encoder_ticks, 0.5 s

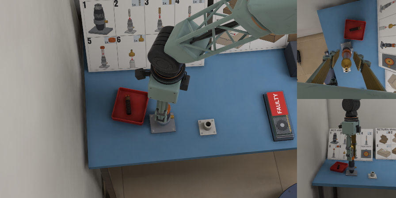R joints 30 41 106 0 33 169, 682 -378 148, 0 0 -100, -33 -94 0, 63. Torso joints 148. Camera 792 142 1362, -5 -41 -91, -99 10 1
2391,2515,3254,2050,2424,3970,63,148

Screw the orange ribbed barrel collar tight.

2391,2464,3235,2050,2494,3971,121,148
